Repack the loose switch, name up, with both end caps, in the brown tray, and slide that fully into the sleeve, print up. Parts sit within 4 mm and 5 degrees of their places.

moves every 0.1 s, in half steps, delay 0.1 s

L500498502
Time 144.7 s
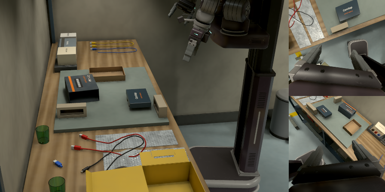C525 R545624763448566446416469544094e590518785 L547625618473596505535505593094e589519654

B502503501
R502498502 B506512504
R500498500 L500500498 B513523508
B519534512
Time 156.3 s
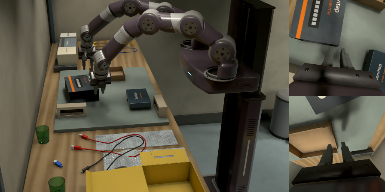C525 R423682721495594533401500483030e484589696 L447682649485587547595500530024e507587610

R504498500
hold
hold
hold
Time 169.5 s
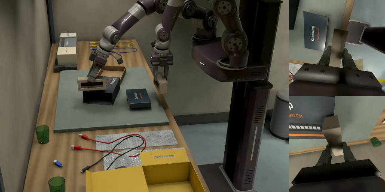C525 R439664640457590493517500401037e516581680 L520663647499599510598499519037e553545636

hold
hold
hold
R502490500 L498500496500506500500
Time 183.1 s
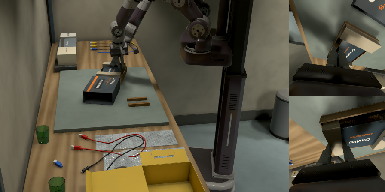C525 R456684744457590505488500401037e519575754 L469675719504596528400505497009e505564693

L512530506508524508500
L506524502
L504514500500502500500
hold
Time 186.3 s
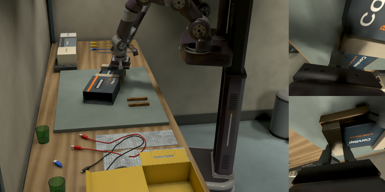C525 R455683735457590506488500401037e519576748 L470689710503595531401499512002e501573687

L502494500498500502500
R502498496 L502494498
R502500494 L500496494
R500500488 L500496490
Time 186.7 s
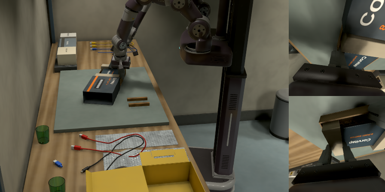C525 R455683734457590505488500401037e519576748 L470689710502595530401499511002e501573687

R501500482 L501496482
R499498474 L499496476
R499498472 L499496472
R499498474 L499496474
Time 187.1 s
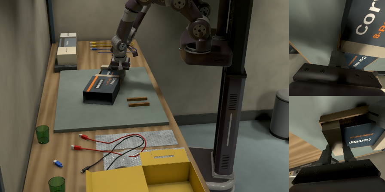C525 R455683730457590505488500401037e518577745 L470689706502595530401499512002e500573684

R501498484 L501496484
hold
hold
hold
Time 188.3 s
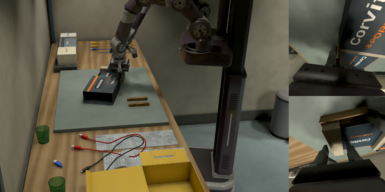C525 R454683727457590505488500401071e518577744 L469689703502595531401498512010e500573682

R500496498492498496500 L502476500
R500494496486498493500 L502458500
R500494494480496489500 L500444498
R498494494478496487500 L497444484498500502500
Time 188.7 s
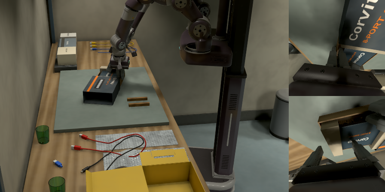C525 R454683726460592500488494401094e516576745 L469685703502595531401498512010e502570682

R498494498480498489500 L491452470496500504500
R498494498482498489500 L488458459494500506500
R496490494478496489500 L477470431492498510500
R496488488473496487500 L466486399487498516500
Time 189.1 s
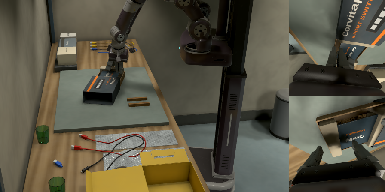C525 R453682725470594484489479403094e510573750 L467673695498596528401494512010e507561677

R496488488476496489500 L461496382485498517500e496500446
R498492490482496491500 L459498378485498517500e496504446
R500496496490498496500 L457498376485496519500e498508448
R502498500 L457496376485496519500e500512448
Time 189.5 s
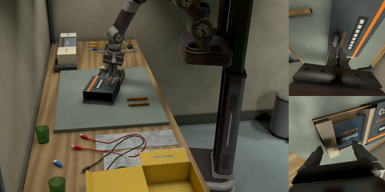C525 R452681722477592468489465407094e509574754 L458672670485597519402483511010e507562665

R502496502498500500500 L459494378483498519500e498514448
L461498380483498519500
R502498502 L464522398485496517500
L471550421489496516500
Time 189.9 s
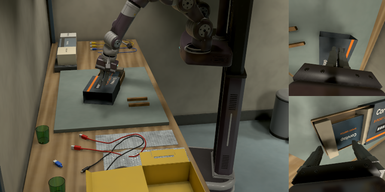C525 R452680722478592467489464407094e509574754 L448672645472596509405471511010e507566655

L482566457492498510500
L494570490496500506500
L502556506
L504536508
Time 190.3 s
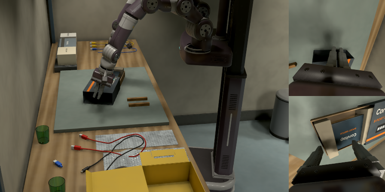C525 R452680722478592467489464407094e509574754 L445686637467594505407466512010e503578651

L502514506
L502504504
hold
hold
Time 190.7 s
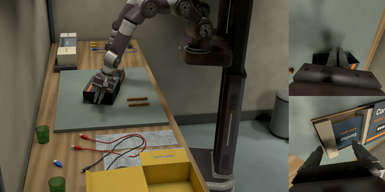C525 R452680722478592467489464407094e509574754 L445689638466594504407466512010e502580651

hold
hold
L502496502
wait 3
R502496494 L504498508498500498500
R503496486 L506498512
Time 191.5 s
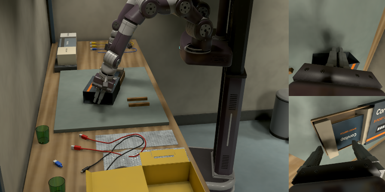C525 R452680722478592467489464407094e509574754 L445689638467594504407467512010e502579651

R501498482 L506498512
R501498478 L504498510
R498498462
R494498446
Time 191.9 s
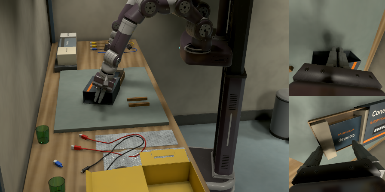C525 R452680716478592468489465407094e509576750 L445689640467594503406467512010e502579652

R494496438
R495496434 L504498504
R495496432
R495498434
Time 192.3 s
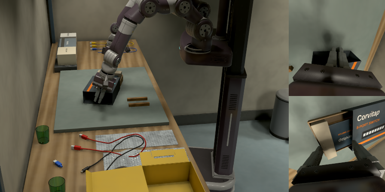C525 R450680702478592468489465407094e509579742 L445689640467594504406467512010e502579652

R495498434
R493498434
R495496436
R496498442
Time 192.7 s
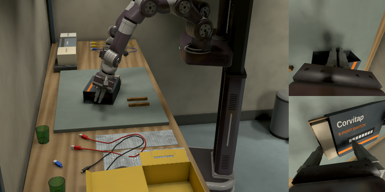C525 R449680688478592468489465407094e510586735 L445689640467594504406467512010e502579652

R496496456
R499498474
R500498490
hold
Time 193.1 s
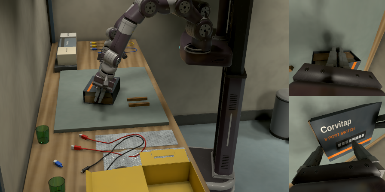C525 R448680681478592468489465407094e510590731 L445689640467594504406467512010e502579653

hold
hold
hold
R504498496498500500500
R504498492
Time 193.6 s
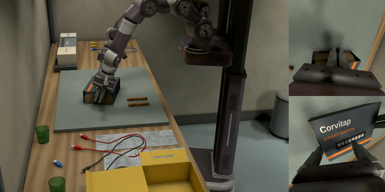C525 R448680680478592467489465407094e510590731 L445689640467594504406467512010e502579653

R502498492
R502498494
R502498496
hold
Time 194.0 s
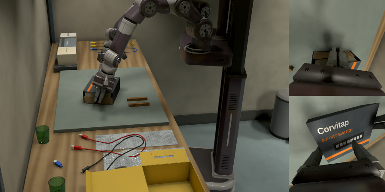C525 R448680679478592467489465407094e510591731 L445689640467594504406467512010e502579652

R504492506 L502490496500500498500
R509484518500500500500 L506478490500500498540
R521464535504500500500 L517452487498498496540
R534444549508500498500 L530426489498498492540
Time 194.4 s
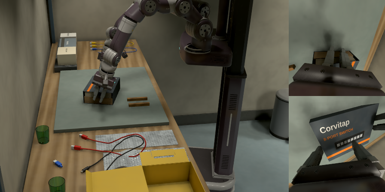C525 R449677683478592469489466407094e511585732 L446685638469595503406469512050e503574652

R544430554510500498500 L542410496498500490540
R548430552512500496500 L544412502498500488533
R539444538510500496500 L534434503498500490500
R523466523508502498500 L522460503498500492500
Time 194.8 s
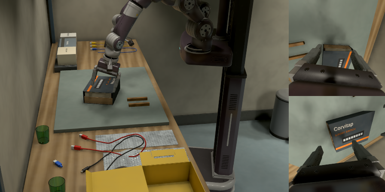C525 R458663693479595475489472405094e518568737 L455668638475597502404475512094e511561654

R512486510 L510480502
hold
hold
hold
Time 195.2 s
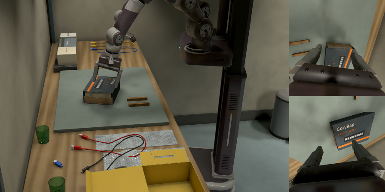C525 R459662694479595477488474404094e519566737 L455666638477597502403477512094e512559655

hold
hold
hold
hold
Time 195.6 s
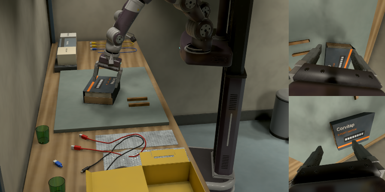C525 R459662694479595477488474404094e519566737 L456666638477597502403477512094e512559655

hold
hold
hold
hold
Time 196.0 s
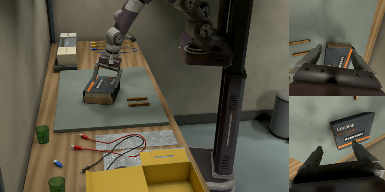C525 R459662694479595477488474404094e519566737 L456666638477597502403477512094e512559655

done
